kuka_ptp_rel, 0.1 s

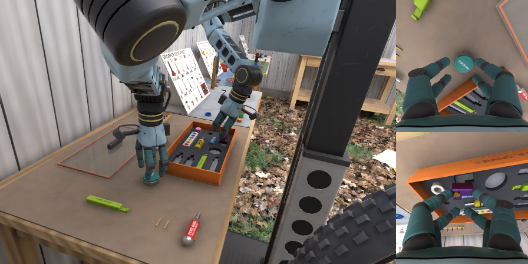R joints 77 5 -144 128 -150 77 -116, 206 -86 63, 31 -3 -95, 10 99 0, 33, tips 19 -23 131, 19 26 131, -19 11 128, -19 -12 127. L joints 55 59 -102 117 -129 63 28, 315 221 51, -1 0 -100, 75 -66 0, 41, tips 18 29 131, 19 -29 131, -19 -29 131, -19 29 131. Torso joints 802. Base. Camera 36 707 422, 28 -86 -42, -94 -34 8

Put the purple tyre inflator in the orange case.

R: PTP_REL {A1 0.12, A2 -0.43, A3 -0.33, A4 -0.11, A5 -0.35, A6 -0.45, A7 -0.65}
R: GRIP(18.0)
L: GRIP(41.6)
